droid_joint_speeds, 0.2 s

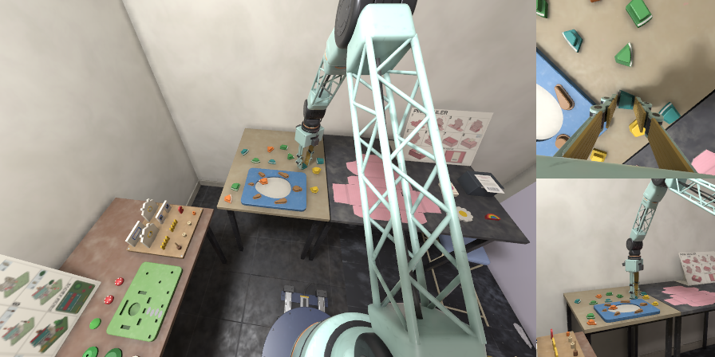R joints -8 56 91 0 33 -30, 876 123 794, 0 0 -100, 63 -78 0, 43. Torso joints 156. Base. Camera 57 220 1582, 65 9 -76, 14 -99 0

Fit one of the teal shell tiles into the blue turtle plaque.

[0.00, 0.00, 0.00, 0.00, 0.00, 0.00, 0.85, 0.000, 0.000, 0.000, 0.00]
